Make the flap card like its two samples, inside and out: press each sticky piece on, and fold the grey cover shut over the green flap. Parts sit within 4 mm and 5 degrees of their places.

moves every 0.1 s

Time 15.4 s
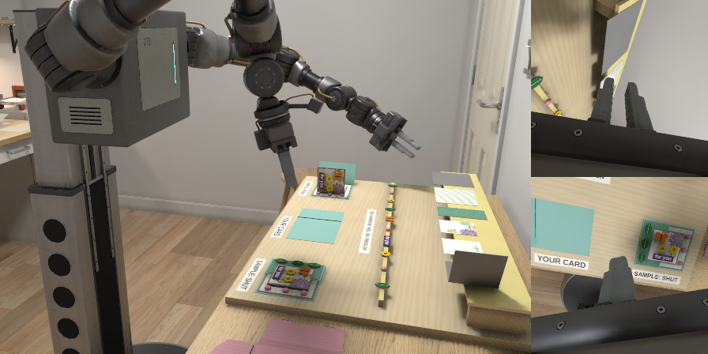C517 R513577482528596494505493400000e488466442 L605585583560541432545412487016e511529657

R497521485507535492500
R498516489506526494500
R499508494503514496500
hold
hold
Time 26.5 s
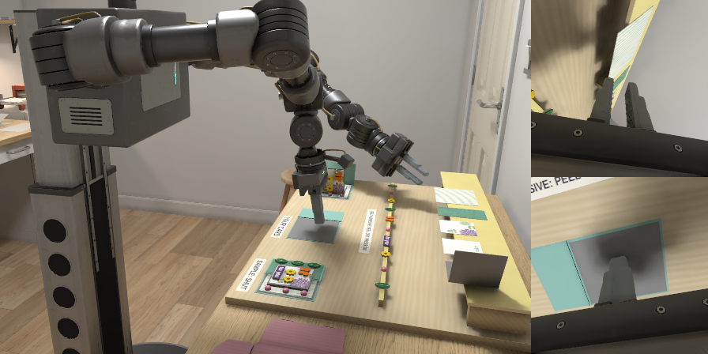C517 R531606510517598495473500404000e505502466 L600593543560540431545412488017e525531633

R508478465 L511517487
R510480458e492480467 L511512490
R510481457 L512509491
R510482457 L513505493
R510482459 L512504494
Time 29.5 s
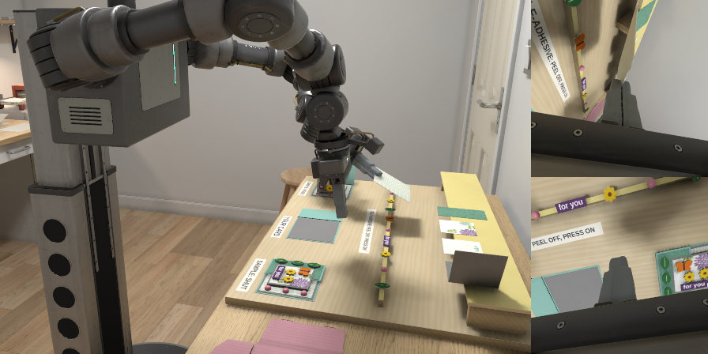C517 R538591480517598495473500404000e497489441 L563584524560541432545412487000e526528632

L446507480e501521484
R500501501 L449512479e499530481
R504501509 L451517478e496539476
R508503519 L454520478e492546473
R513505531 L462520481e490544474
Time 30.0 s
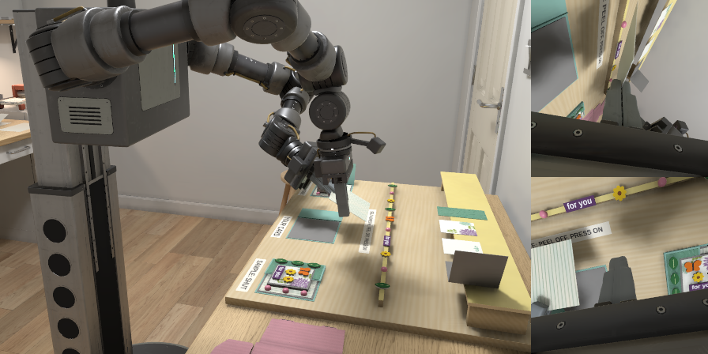C517 R540592483517598495473500404000e499490444 L539590514560541431545412487000e524544621

R516506538 L473515486
R517506542 L485509492
R517506541
R513505533
R510503523e503503525
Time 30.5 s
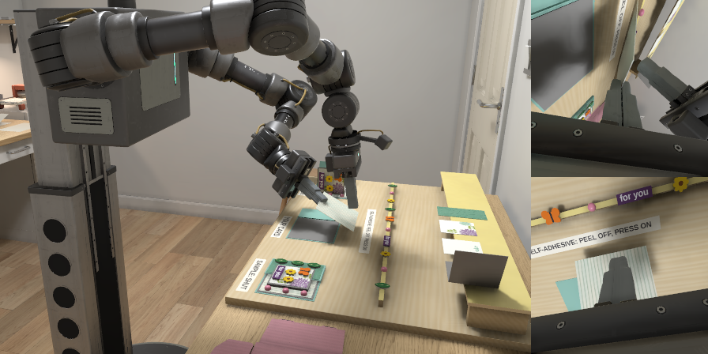C517 R548595504516599495473500404000e504495463 L532595510560541431545412487000e522554616

R505502511
hold
hold
hold
hold
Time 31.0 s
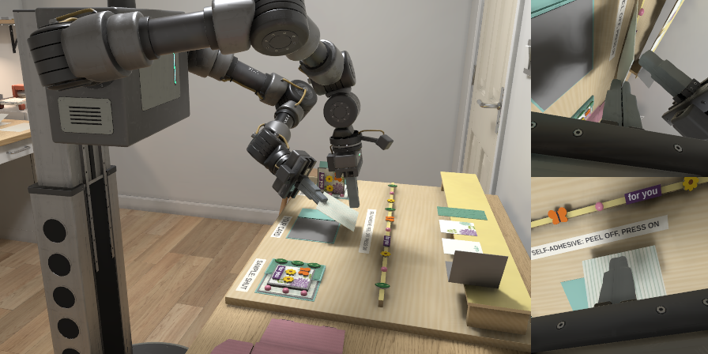C517 R549595505517598495473500404000e504496467 L532595510560541431545412487000e522554616

R494507503 L489506503
R488515505 L478513507
R483522507 L471517508
R482523507 L475515508
R483523507 L482516505e484524498
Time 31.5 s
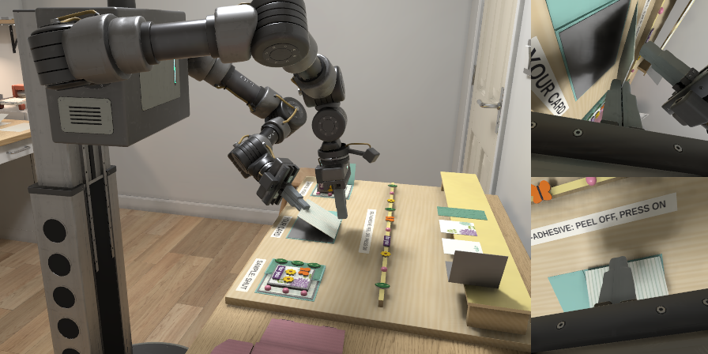C517 R543603508517598495473500404000e505501467 L523600513560541431546412487000e514566616

R486519505 L491516502
R492515503 L496515500
R498513500 L497516501
R501512499 L498512500
R501510499 L500508500
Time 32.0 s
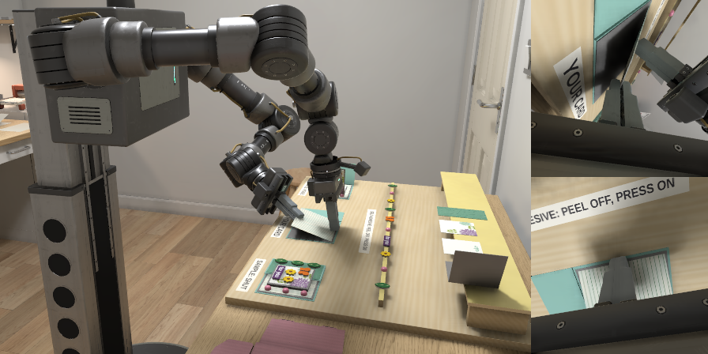C517 R539611509517598495473500404000e505506468 L519606513561539431543411488001e510572615

hold
R501505500 L501504500501500503512
hold
hold
hold
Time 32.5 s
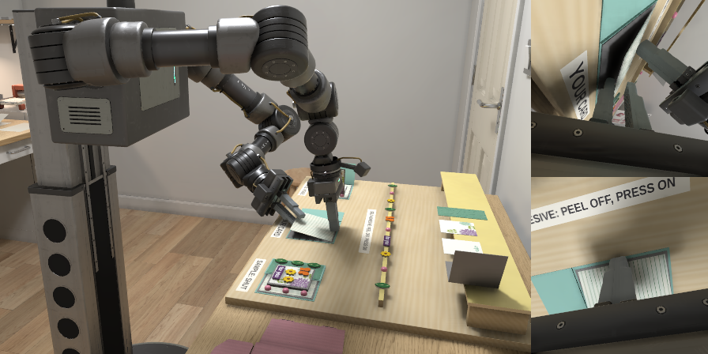C517 R539611509517598495473500404000e505507468 L519607514561540431545411488014e510572616

L499499500
L491499502
L484499506501501500486
L489495513504503500500e500497510
L500490520508506500500e517472520
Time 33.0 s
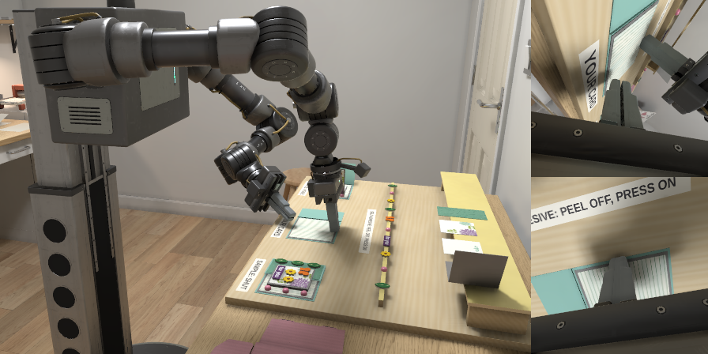C517 R539612509517598495473500404000e505507468 L515606517558543431545412483000e508574617

R501497500 L509485523511510499500e532446528
R501491499 L513485523514512499500e537427530
R501481497501502499500 L516486519515512500500e541408516
R501474493503503498500 L517489515516512500500e537402500
R502473484507506496500 L519491511517512500500e528408491
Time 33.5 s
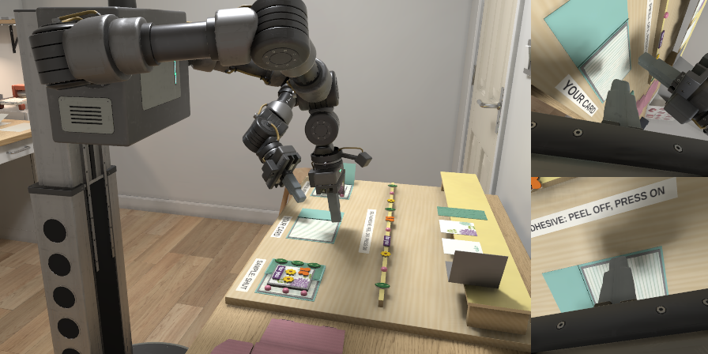C517 R540604508519598498470503405000e505502465 L522599526545559433537419454000e525538627

R504476475511509494500 L521492510518512500500e518423488
R505481471513511493500 L521494507517512500500e509444487
R505483470514512493500 L520495505517512500500e507453483
R505484471513512493500 L516497502518512500500e505461476
R505485471513512493500 L513499499517512500500e505473475
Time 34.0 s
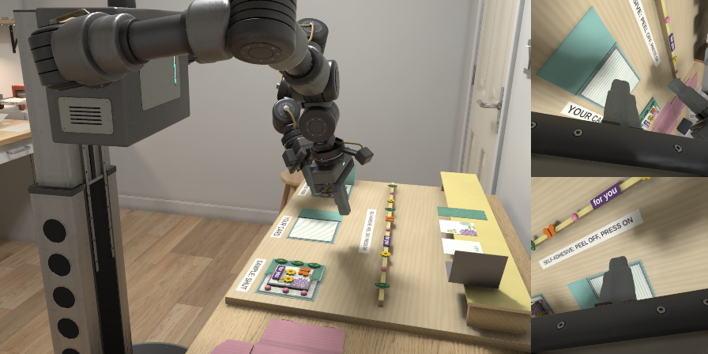C517 R542595494530595513456526414000e498498438 L531596529533575443525434429000e530510620

R505485471513512492500 L509502495517512500500e504480471
R506486470513512492500 L506504492517512499500e503479465
R507488471513511493500 L503506490516512499500e502480458
R508489471513511493516 L501507488516512499500e501484456
R509490471513512492500 L498509485516513500500e499488452
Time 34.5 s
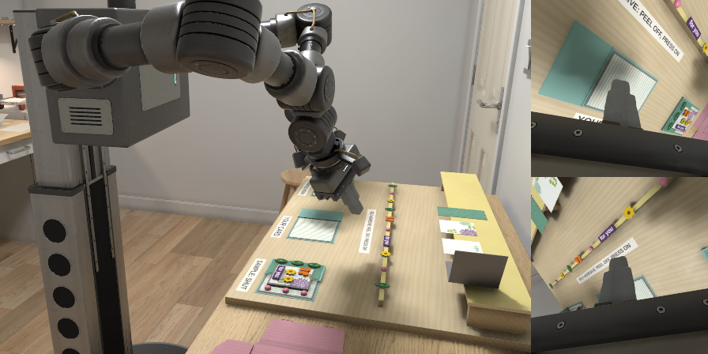C517 R546587478547584527444552436000e485501414 L534599524523590462504460408000e532500602

R510492471513512492500 L496511484516513500500
R510494470513511493500 L495513484516512499500
R511493470513511492500 L495511483516512499500
R511496471513512492500e471519475 L495512483516512499500
R512497471513512492500e475517479 L495512483516512499500
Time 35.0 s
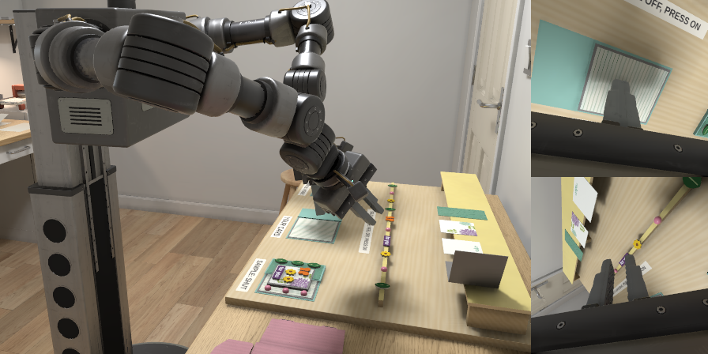C517 R552585463564569533441572463016e470510398 L531605516517597485483488402000e529498576

R514498471513511493500 L495510486513510499500e488507460
R514499470513512493500 L496508489510508500500e492512474
R514500471513512492500 L499509495506505500500e496514486
R515500472513512492500 L500510498
R515501471513511492500 L500511501
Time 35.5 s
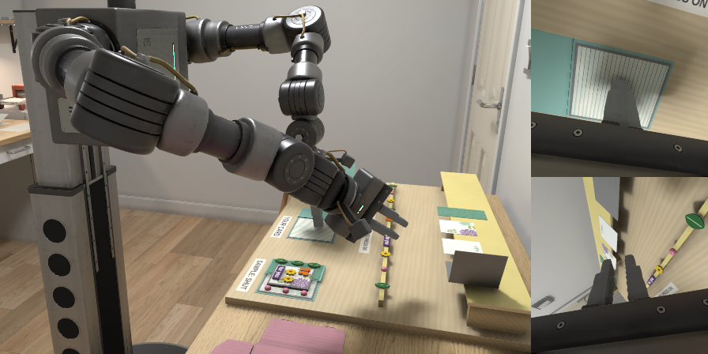C517 R559584447579552532447584493016e459520391 L530610512517599496473501404000e525503563

R515500471513511492500 L500511500e502513502
R512500475511510494500
R509500482508508495500 L500504500
R505501490
hold
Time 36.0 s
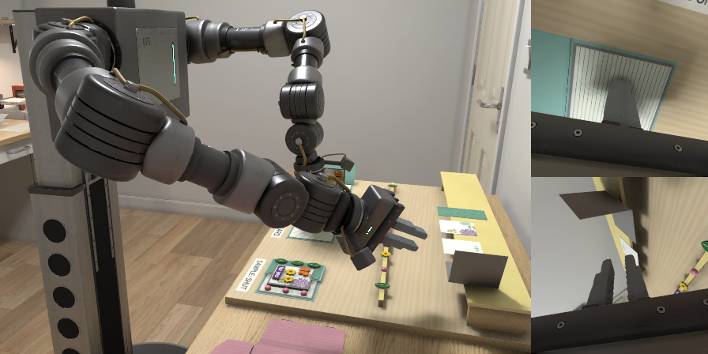C517 R564585438587541528454588512016e455527390 L530612512517598496473501404000e525506563

hold
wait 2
R507508502501500500500 L500498500
R514516504 L500492500
R520523506 L503483503
R522525507 L507477508
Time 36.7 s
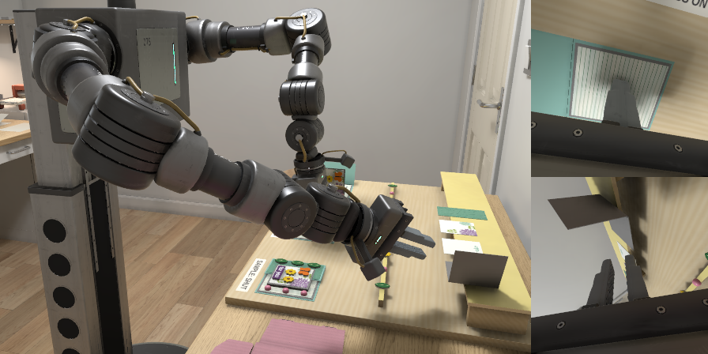C517 R569590439587541528454588513016e460531393 L531608512517598496473500404000e526504564

R519523506 L516477519
R515518505e515511514 L525479529
R514513502e513507512 L530480535
R515508501e512505511 L531481536
R516505500e512504511 L530482536
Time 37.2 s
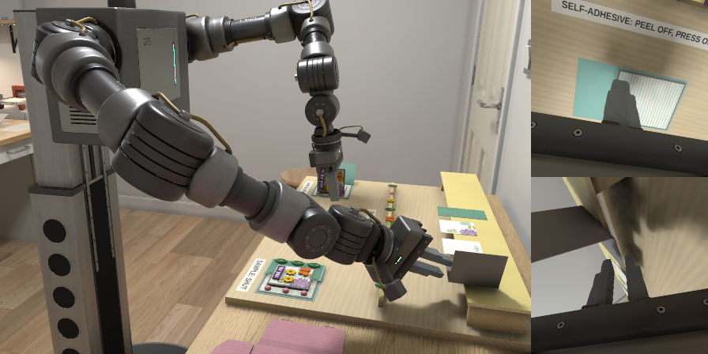C517 R578599441587541528454588513016e468537400 L543598526517598495473500404000e529494580

R514503499500501500500 L529483535
R509498499 L524486528
R503494499 L518490520
R501491500 L509494510
R500494500500500500484
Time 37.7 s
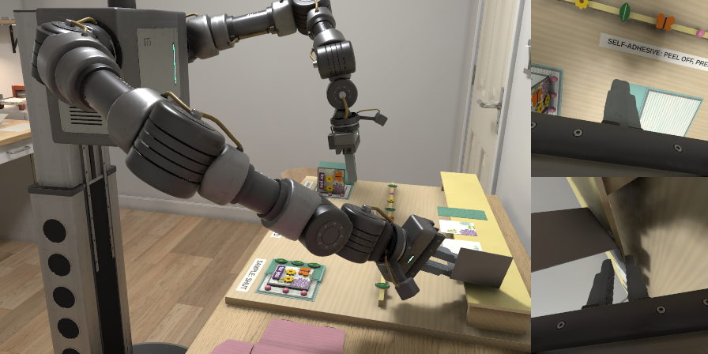C517 R582598441587541528455588513016e471536403 L553591539517598495473500404000e530490593

R500496500
R500498499
hold
R499501500 L500500501
hold
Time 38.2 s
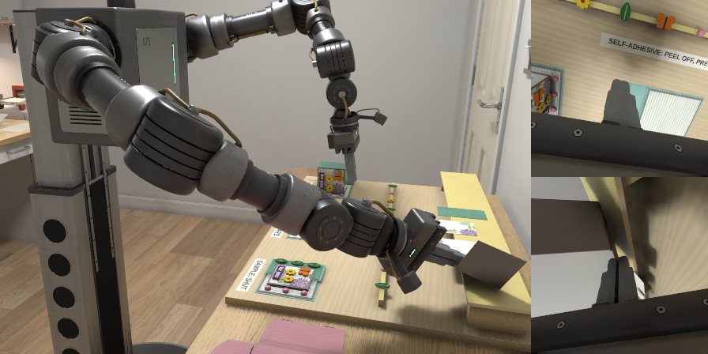C517 R583595440588539528456589513001e471536402 L553591539517598495473500404000e530490592

R498507501500500502500
hold
hold
hold
R496495501
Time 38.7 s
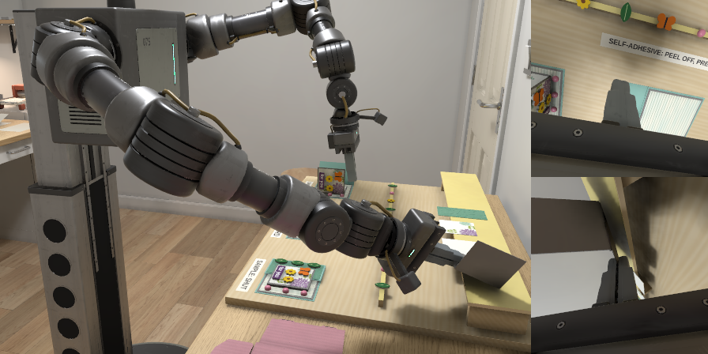C517 R583595441588538527457590512001e471536402 L553591539517598495473500404000e530490593

R493484504
R487480514
R482479526
R475487538e498491496
R471494546
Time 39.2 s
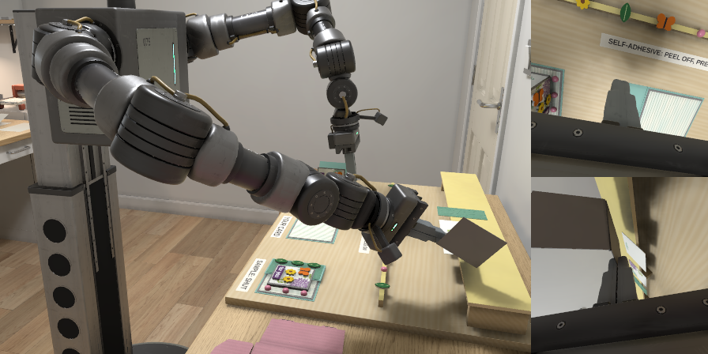C517 R575587450587540527455588513000e468530398 L553591539517598496473500404000e530490593

R470499548
R470499548
R469498549
R469499549e510510511
R470501549e512513514
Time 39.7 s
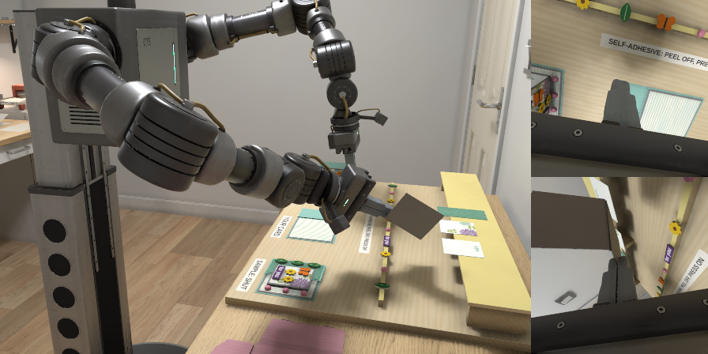C517 R559586475587541527455588513000e470534401 L553591539517598496473500404000e530490593

R471503549e514517518 L500500498
R471507548e513524521 L499502488
R471512548e513532527 L497503476
R472517546e511539532 L495505463
R475520543 L494505454500499500500
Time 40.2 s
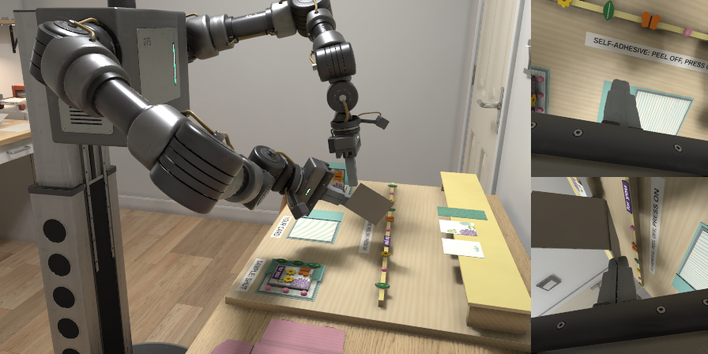C517 R544590499587541528455588513000e477547413 L552592530517599496473500404000e529492584

R480519536 L493506450
R485516527 L493506452
R492508514 L495505461e489508464
L496503472e490504472
L498501485
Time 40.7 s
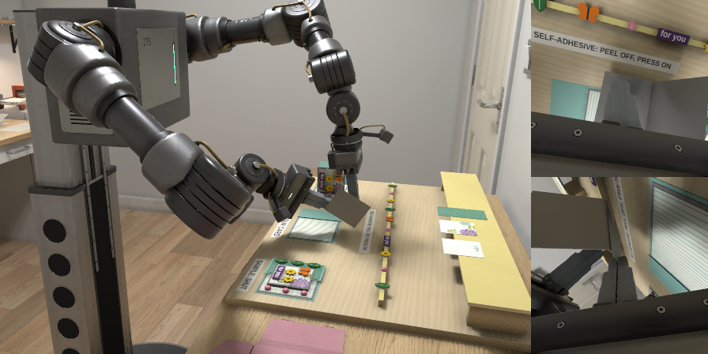C517 R537597511587541527455588513000e478561425 L550595509517599496474500404000e524497564

L499500495
R500500501
hold
hold
R492503502500499500500 L495506501
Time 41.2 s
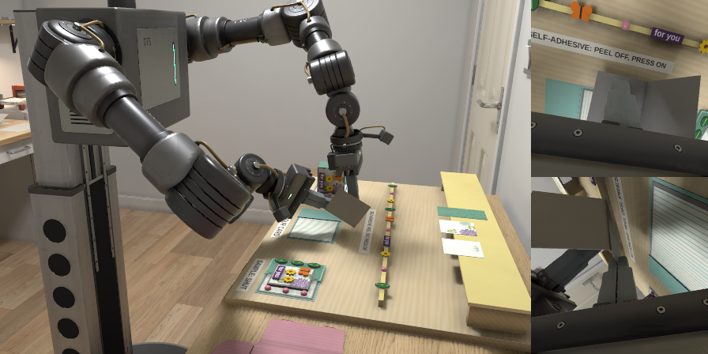C517 R537597511587541528455588513000e478561425 L549595507517599496474500404000e524497562

R484507505 L489512502
R476511508e491523514 L484516503
R474512509e488528517 L484516503
R477511508e481532514 L483517504
R481509506e477531510 L484517503
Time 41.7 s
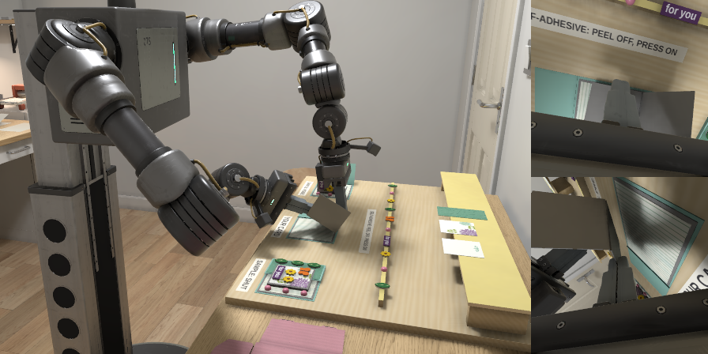C517 R526602514587541529454588512000e472572431 L542603509517598496474500404000e525501563

R489508503e483521505 L485515503
R495509501 L487514502
R498509501500500500500 L492513502
R498507501 L497512501
R498506501 L500510500
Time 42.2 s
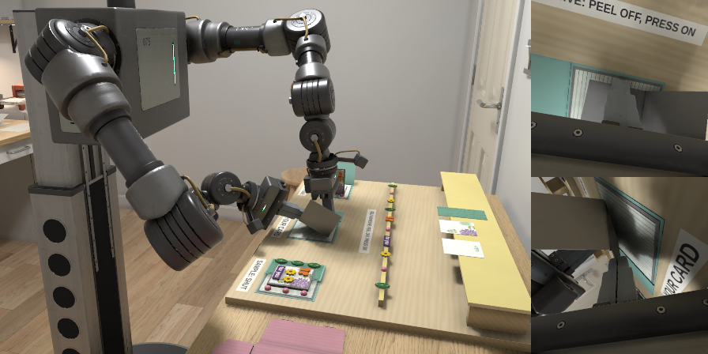C517 R523605515587540528456589512000e467578433 L537610510517598496474500404000e525506562

R499505501 L501508500
L500506500
R500504501500499502514
L500506500
hold
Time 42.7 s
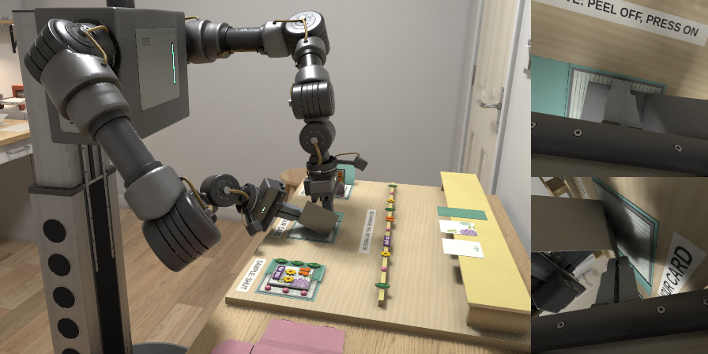C517 R523606515588539528456589512003e466579433 L537611509517598496474500403000e525507562

R501500500
R499499501
R490500503e488513505
R481499504e474524508
R478495493e463525499
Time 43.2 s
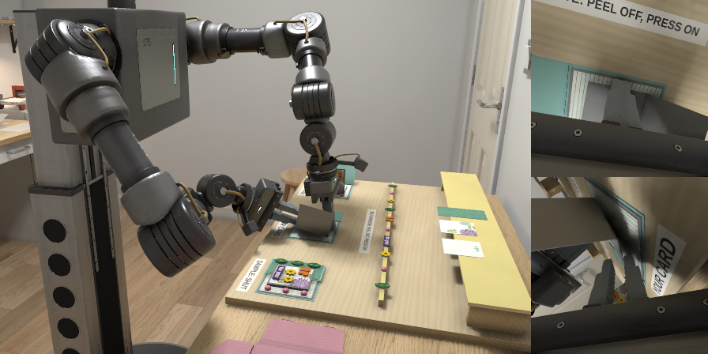C517 R519607517586541529454588512014e462583434 L537611509517599496474500404000e525507562

R482490480500500500486e461515484 L500503500
R484487469498496501500e465498463 L500498500
R486484466495491501500e482473446 L499493500
R492484471493487502500 L494490502
R498487477491485503500 L487490504
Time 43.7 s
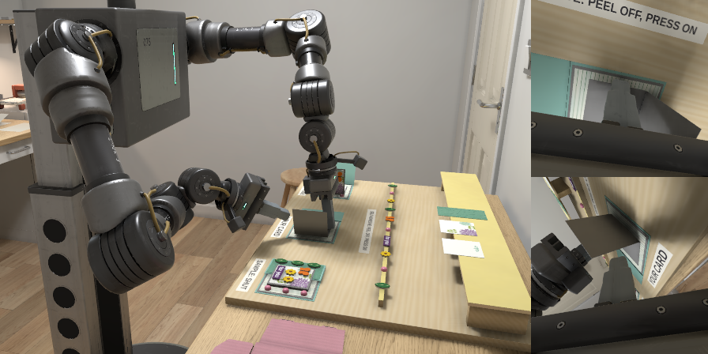C517 R511600503582544536452588501000e451577415 L536609510517599496474500404000e525505563

R502491482490484503500 L484495505
R503493483490484504500 L485500505
R504494483490484505500 L490505503
R505494483489484505500 L496508501
R506495483488484505500 L499510501
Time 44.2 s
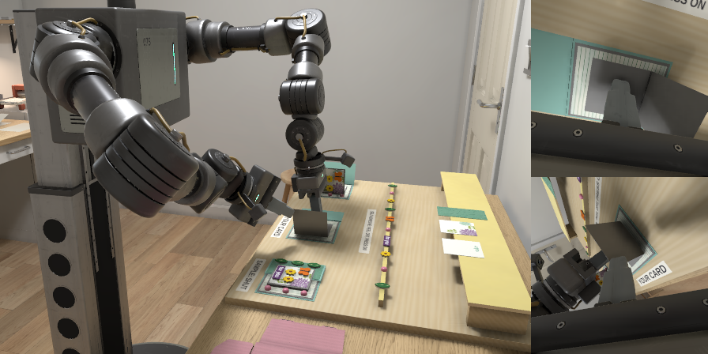C517 R513595495570554547451584476000e463537397 L530609511517598496474500404000e525505563

R506495484488485506500e513443497 L500510501
R507495484487487506500e513449501 L500506500
R508495484486488506500e514454506 L500504500
R509495485485488507500e516458510
R510496485485489507500e515464512 L500503500
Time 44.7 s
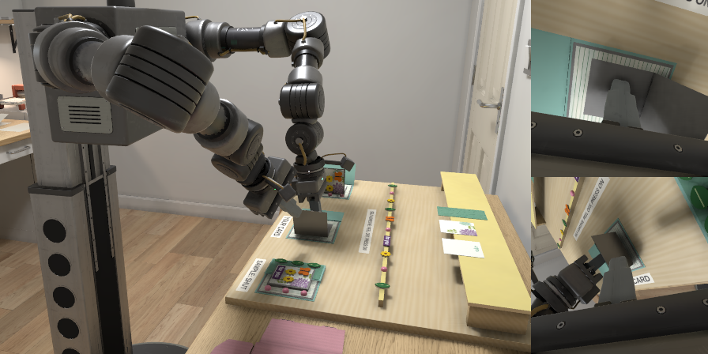C517 R516592487551572547454569444000e470512398 L530611511517598496474500404000e525507563

R509497486485489507500e514470513 L500498500
R510496486485490506500e516472517 L501492500
R510496487484491506500 L503481499498499500500
R509496487484491506500 L506473498495497500500
R509497488484492507500 L510473497491493500500
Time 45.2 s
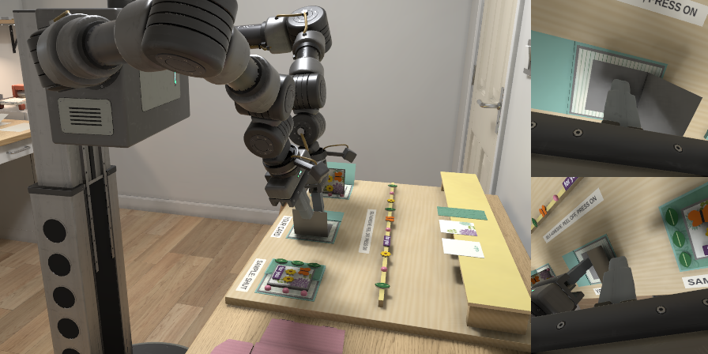C517 R521591479535588533460546421000e478498406 L531605511517598493475497403000e526502566

R510497488483492506500 L515478496487490501500
R511498488483493506500 L519482494485488501500e509494532
R511498489483493506500 L519485494485488501500
R511498488483493506500e519487532 L519485493485488500500
R509498489484493506500e517494529 L518486493485489500500
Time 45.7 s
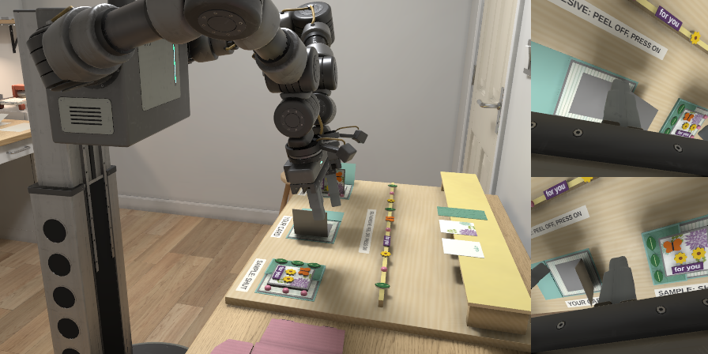C517 R527589473522597509468516407000e487488422 L540595508519594473495473404000e530500581

R508498491486495505500e514497524 L518487492485489500500
R506499493490496503500e511496521 L518488491485488501500
R503499496494498502500e506497512 L518488490485488501500
Re502499504 L518489489485489500516
L517491487485489500500
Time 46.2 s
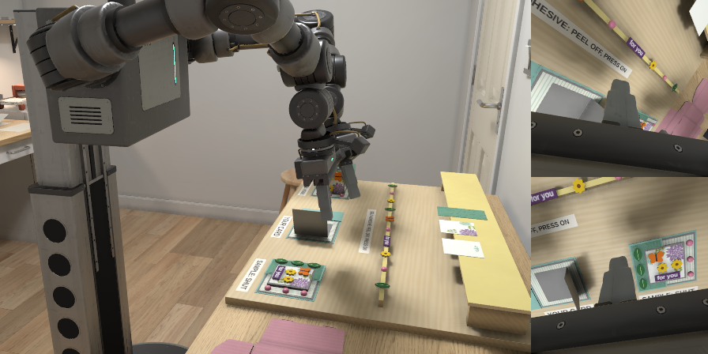C517 R529589470516599495473500404000e492486430 L550589503526585454514449415001e532505592

L518492485485488500500
L517494484485488500500
L518494483485488500500
L517495482485489500500
L517496480485489501500
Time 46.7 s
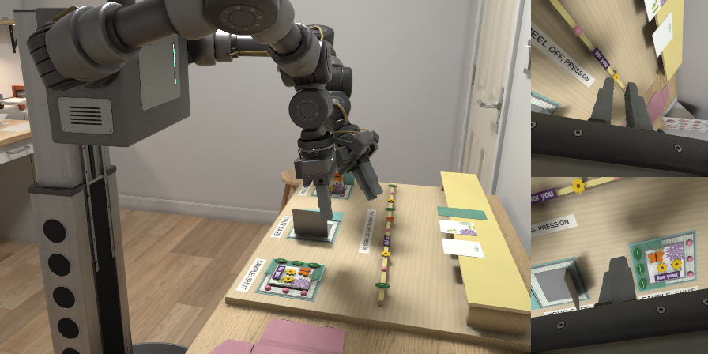C517 R529589470516599495473500404000e492486430 L559586495538570440530429436016e533514596

L517497479485489501500
L518497477485488500500
L518499477485488500500e497523489
L517499477485488500500e496523487
R500500500 L517499476484488500500e495524485
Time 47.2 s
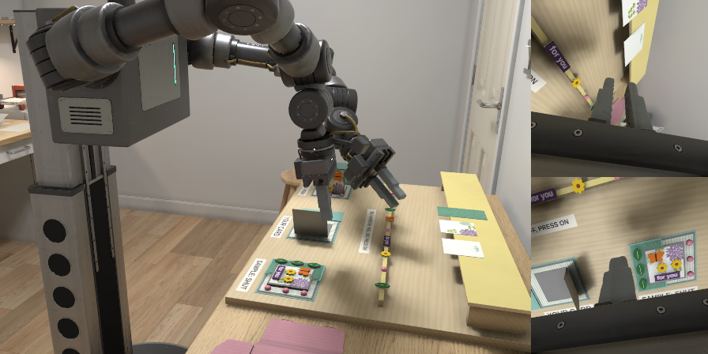C517 R529589470516599495473500404000e492486430 L568585484550554432542416464016e531526592

L516499477485489500500e493526484
L513499481488491500500e494520484
L510499487491493500500
L505499493495496499500
hold
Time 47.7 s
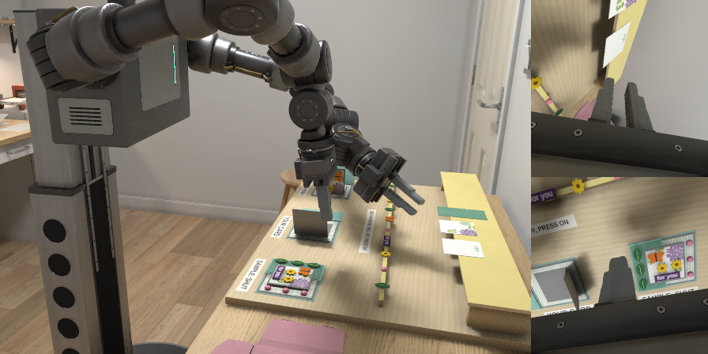C517 R529589470516599495473500404000e492486430 L575585475560541432545412487016e529535585

hold
L499500500
hold
L502505497
L506512492
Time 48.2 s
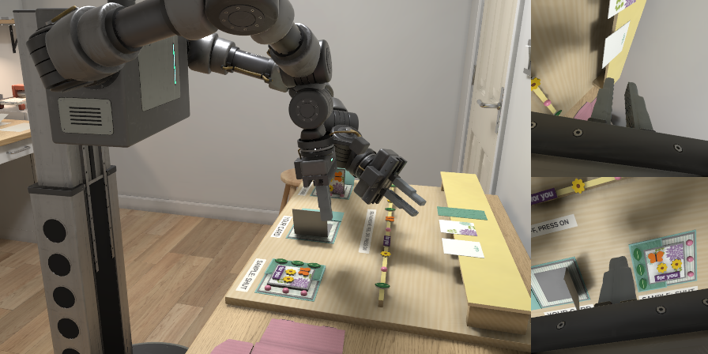C517 R529589470516599495473500404000e492486430 L575586474561541432545412487016e529536584

L510519487
L514524484
L514525485
L512521487
L511515490
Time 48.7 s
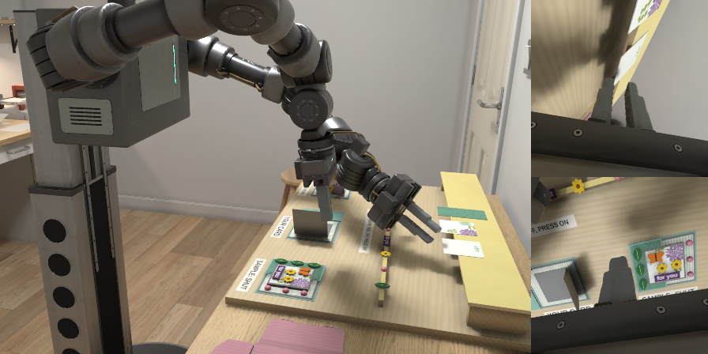C517 R529589470516599495473500404000e492486430 L582597467560541431545412487016e524543573

L511510492
L513506493
L513504493
L510502494
L505497497
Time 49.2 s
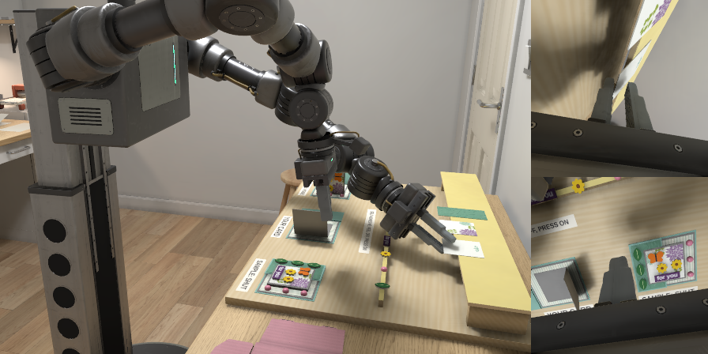C517 R529589470516599495473500404000e492486430 L588600464560541431545412487016e519546564

L502492500
L501491500
L500494501500500500484
L500497500
L500498500
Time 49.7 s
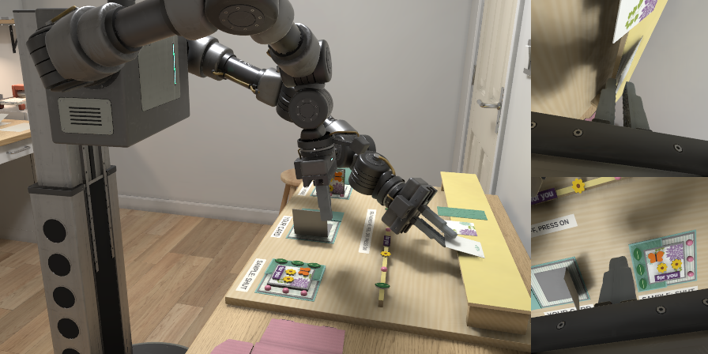C517 R529589470516599495473500404000e492486430 L588597464560541431545412487004e520544564

hold
hold
hold
hold
hold
hold
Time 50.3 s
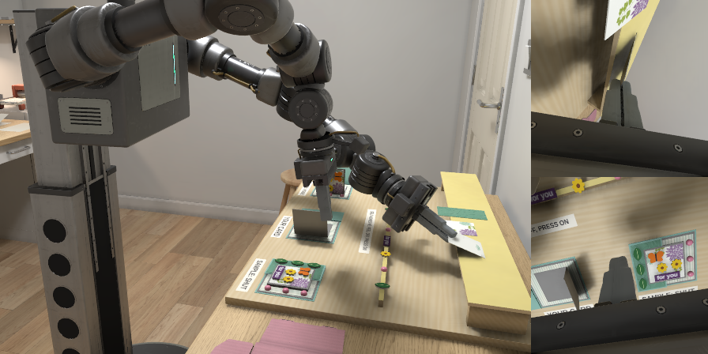C517 R529589470516599495473500404000e492486430 L588595463561539431543410488001e520544564

L497495501
L494485504e511484511
L485483511e515482525
L477485520500500502500e516486536
L468496529e514495543
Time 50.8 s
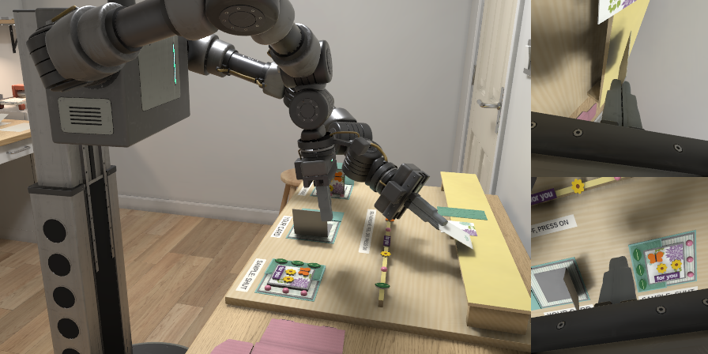C517 R529589470516599495473500404000e492486430 L583590468561541432545412487000e525539574

L464502533e510500544
L462508534e507502540
R501501502 L461508534e504504539
R505502509 L461509535e502506537
R511503520 L461508535e500506534
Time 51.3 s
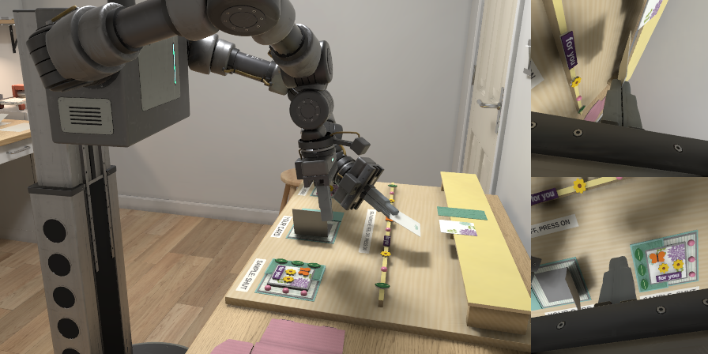C517 R530589471516599495473500404000e492487431 L564592485560541432545412487000e529540594

R517505531 L462509536e498507532
R522507539 L462509536e496510530
R524508542 L462509535e495512527
R524508543 L463508533e494513524
R523508542 L469507527e493513518
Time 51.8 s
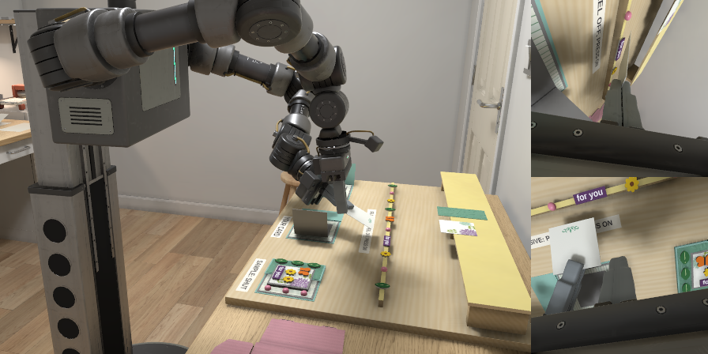C517 R541593491516599495473499404000e501492451 L544596503560541431546412487000e527544609

R522507540 L478505520
R518506533 L488503510
R514504524 L496502504
R507502512
hold
